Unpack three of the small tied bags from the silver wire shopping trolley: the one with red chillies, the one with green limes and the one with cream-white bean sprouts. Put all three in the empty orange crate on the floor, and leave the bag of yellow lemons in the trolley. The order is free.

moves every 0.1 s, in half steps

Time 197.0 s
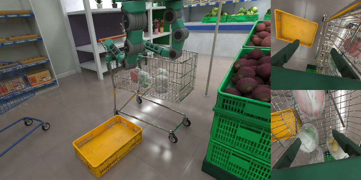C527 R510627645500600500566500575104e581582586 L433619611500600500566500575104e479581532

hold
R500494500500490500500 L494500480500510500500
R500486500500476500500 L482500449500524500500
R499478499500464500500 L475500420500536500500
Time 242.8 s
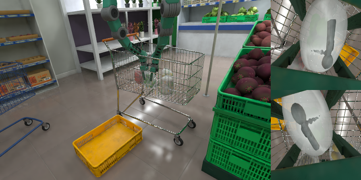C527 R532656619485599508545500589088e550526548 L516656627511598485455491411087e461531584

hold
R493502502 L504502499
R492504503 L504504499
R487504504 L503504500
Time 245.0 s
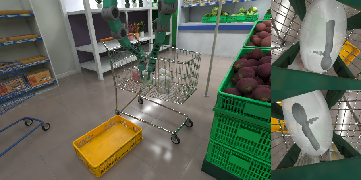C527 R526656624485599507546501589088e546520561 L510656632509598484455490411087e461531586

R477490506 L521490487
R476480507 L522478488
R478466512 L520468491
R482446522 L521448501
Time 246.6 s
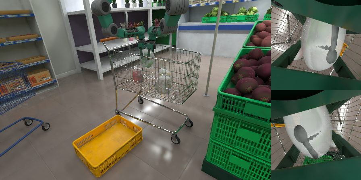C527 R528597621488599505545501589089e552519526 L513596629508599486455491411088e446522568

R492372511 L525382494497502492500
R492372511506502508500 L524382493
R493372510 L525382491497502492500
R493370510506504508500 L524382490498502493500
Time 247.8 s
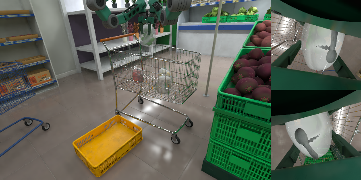C527 R531543619489599505547501588089e552506526 L517542626508599486453492412088e448507571

hold
hold
B498501500
B493503499
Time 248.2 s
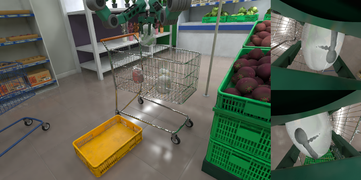C527 R531543619489599505547501588089e552506525 L517542626508599486453492412088e448507571

B487505497
B479507495
B472510494
B465513493
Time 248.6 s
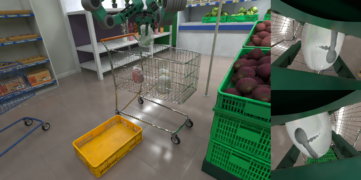C527 R523543612489599506549501587089e545506519 L510542619508599486451492413088e441507567

B460515492
L513492493 B454518491
B450519490
B445521488
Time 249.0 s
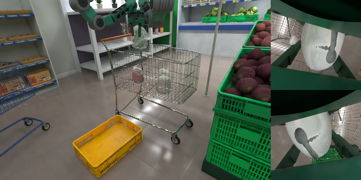C527 R507543598489599506551501586089e527506506 L494542606507599486449492415088e425507556

B441522488
B439523487
B436524487
B435525487
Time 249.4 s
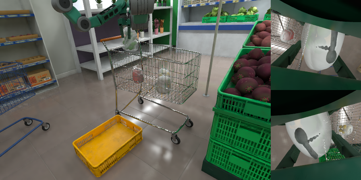C527 R485543580489599506555501584089e502506488 L472542589507599486445492417088e402507542

B434526486
B434525486
B436525486
B438524487
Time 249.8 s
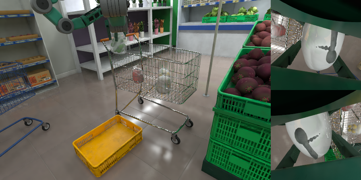C527 R461543563489599507558501581089e474506470 L449542572506599485442491419088e376507528

B439523487
B441522488
B446521489
B450519490
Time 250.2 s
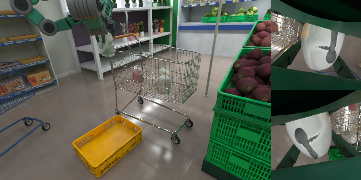C527 R440543549489599507561501579089e449506455 L428542559505599485439491421088e353507517

B455517491
B461514492
B467512493
B474510494
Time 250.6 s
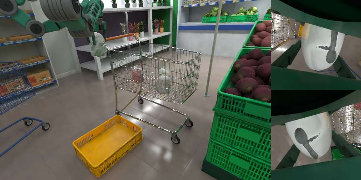C527 R426543540490599507563501578089e431506445 L414542550505599485437491423088e337507509

B480508496
B487505497
B494502499
hold
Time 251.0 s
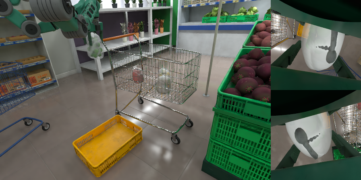C527 R422543537490599508563501577089e425506442 L410542548505599485437491423088e332507507

hold
hold
hold
hold
R489486514 L513496490
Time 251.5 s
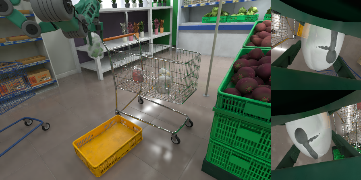C527 R422543538490599508563501577089e425506442 L410542548505599485437492423088e332507507

R489492514e500510500 L513502490e500508500
R487500513e500518500 L513510490e500518500
R487508513e500526500 L513518490e500526500
R489516514e500532500 L513524490e500532500
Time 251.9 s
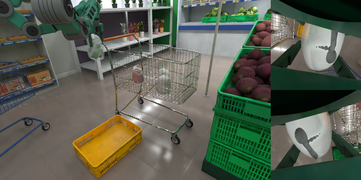C527 R422546537490599508563501577089e425509442 L410545548505599485437491423088e332510507

R489524514e500538500 L513532490e500540500
R489530514e501544499 L513540490e500544500
R487536513e500548497 L513546490e499550499
R487540513e500552497 L513550490e499552499
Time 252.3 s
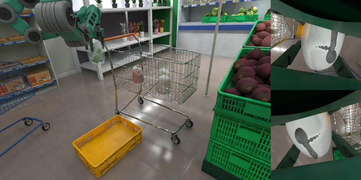C527 R422555538490599508563501577089e425518442 L410554548505599485437492423088e332519507

R489538514e501552499 L513546490e500552500
R489534514e500550500 L513542490e500550500
R489530514e500548500 L514540491e500548500
R489530514e500548500 L513540490e500546500
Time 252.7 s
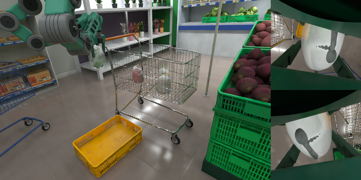C527 R422566537490599508563501577089e425528442 L410565548505599485437492423088e332529507

R489528514e500546500 L511538491e500546500
R489530514e500546500 L511540491e500546500
R489528514e500546500 L511538491e500546500
R487530513e500546500 L513540490e500546500
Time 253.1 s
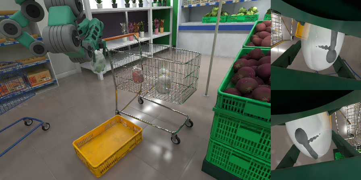C527 R422575538490599508563501577089e425537442 L410574548505599485437492423088e332539507

R489528514e500546500 L513538490e500546500
R489530514e500548500 L513540490e500546500
R489528514e500546500 L513538490e500546500
R489530514e501546499 L511540491e500546500
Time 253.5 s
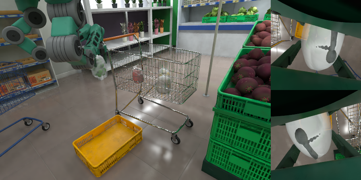C527 R422584538490599508563501577089e425547442 L410583548505599485437492423088e332548507

R489530514e500546500 L511540491e500546500
R487528513e500546500 L513538490e500544500
R489528514e500546500 L513538490e500544500
R489528514e500544500 L513538490e500544500
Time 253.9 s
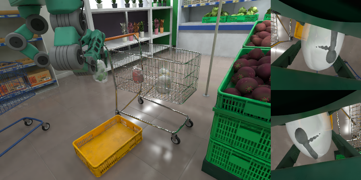C527 R422593537490599508563501577089e425556442 L410592548505599485437492423088e332557507

R489528514e500544500 L511536491e500544500
R489528514e500544500 L511536491e500544500
R489526514e500544500 L511536491e500544500
R489528514e500544500 L513538490e500544500
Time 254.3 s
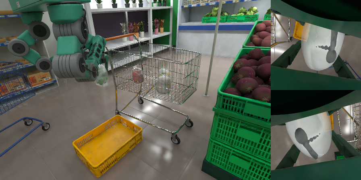C527 R422602538489599508563501577089e425565442 L410601548505599485437492423088e332566507

R489528514e500544500 L513538490e500544500
R489528514e501544499 L513538490e500544500
R487526513e501544499 L513536490e500544500
R489526514e500544500 L513534490e500542500
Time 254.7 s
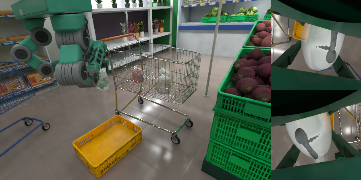C527 R422611537490599508563501577089e425573442 L410610548505599485437492423088e332575507

R489526514e500544500 L511536491e500542500
R489526514e500542500 L511536491e500542500
R489526514e500542500 L511536491e500542500
R489524514e500542500 L513534490e500542500
